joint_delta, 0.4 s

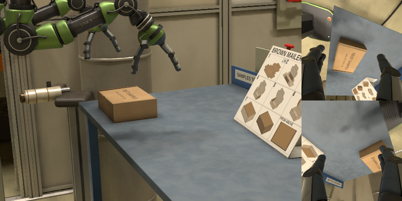R joints 15 -12 124 -4 -67 -155, 455 -300 226, 17 17 -97, -82 57 -4, 126, tips 0 -75 145, 12 74 147, -12 74 147. L joints -8 -20 129 -7 -64 -158, 416 170 223, 11 -14 -98, 98 18 8, 126, tips 0 73 146, 12 -73 146, -12 -73 147. Torso joints 784. Base. Camera -191 -1828 536, 37 90 -25, 92 -39 -4

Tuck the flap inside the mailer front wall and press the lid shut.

Rt500500500i500500500m500500500 L594522502559469439500t500501500i500499500m500499500 B500500500
